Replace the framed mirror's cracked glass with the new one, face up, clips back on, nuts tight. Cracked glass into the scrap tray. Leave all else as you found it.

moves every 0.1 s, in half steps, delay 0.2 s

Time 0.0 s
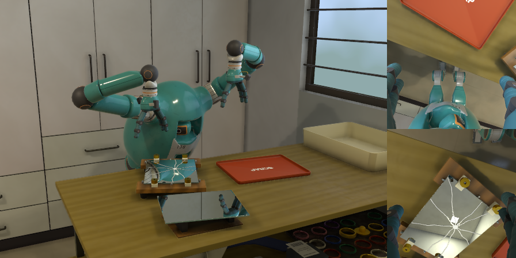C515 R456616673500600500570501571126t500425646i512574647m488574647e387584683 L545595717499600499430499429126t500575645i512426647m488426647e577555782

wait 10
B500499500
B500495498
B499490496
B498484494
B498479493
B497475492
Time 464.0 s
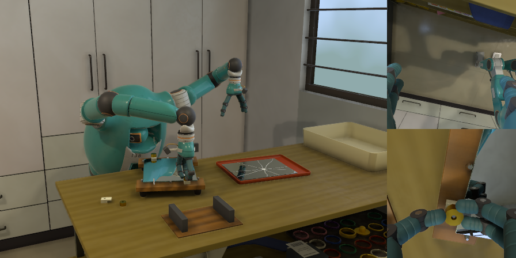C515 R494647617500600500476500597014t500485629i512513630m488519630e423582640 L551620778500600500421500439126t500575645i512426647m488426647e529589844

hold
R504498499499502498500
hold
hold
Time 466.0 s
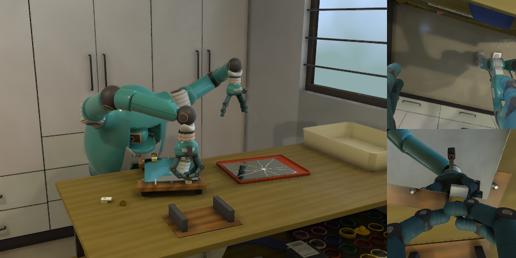C515 R494646617500600500595500532000t500490629i512500626m488511629e425577643 L551620778500600500421500439126t500575645i512426647m488426647e529589844

Rt500493500i500515505m500506501
Rt500488501i500519504m500510501
Rt500488502m500510501
Rt500492501i500519504m500508501
Ri500518504m500503500
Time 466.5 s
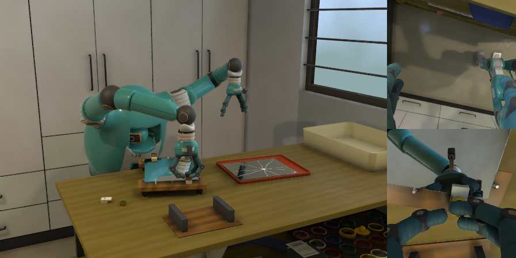C515 R494646617500600500595500532010t500484629i512507627m488516630e424577643 L551620778500600500421500439126t500575645i512426647m488426647e529589844

Ri500517505
Rt500500499i500515505
Rt500500499i500513505
Ri500511506
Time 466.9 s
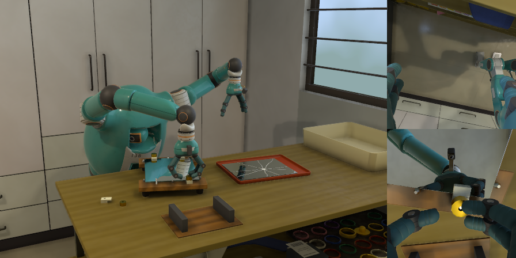C515 R494646617500600500595500532028t500476630i512521627m488523631e424577643 L551620778500600500421500439126t500575645i512426647m488426647e529589844

hold
Ri500510506
Ri500509507
hold
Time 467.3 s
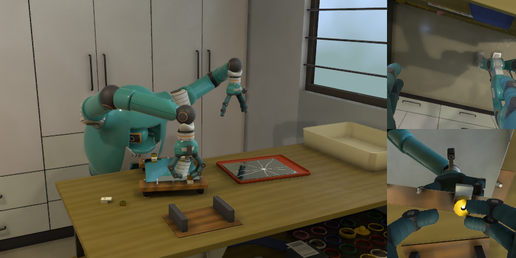C515 R494646617501600500595499532030t500476629i512524628m488523630e424576643 L551620778500600500421500439126t500575645i512426647m488426647e529589844

hold
R504502502i500509507
R507490505
R513488512i500508506
R518494518498496501500i500504502
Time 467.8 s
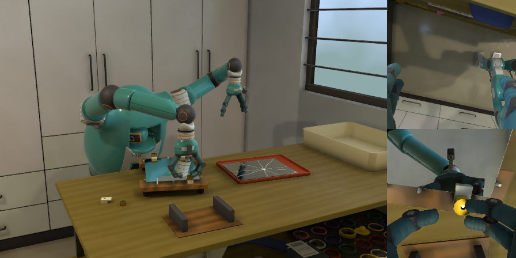C515 R494645617501600500595499532030t500476629i512524631m488523630e424576643 L551620778500600500421500439126t500575645i512426647m488426647e529589844

R514498517498462501500i500494496
R507500508500418503500i500491495
R500500500501396502500
R499500498501388502500i500496498
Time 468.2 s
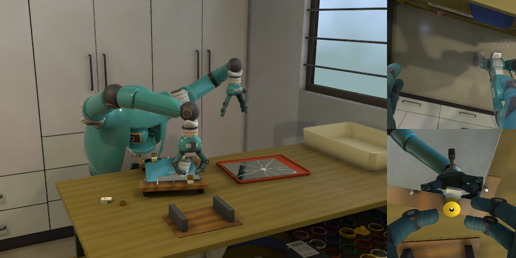C515 R497643620500600499590500543033t500476629i512530635m488523630e427576644 L551620778500600500421500439126t500575645i512426647m488426647e529589844

R499502498500388503500
R500502500498388501500e499506496
R500502500498390501500
R501500502500392503500
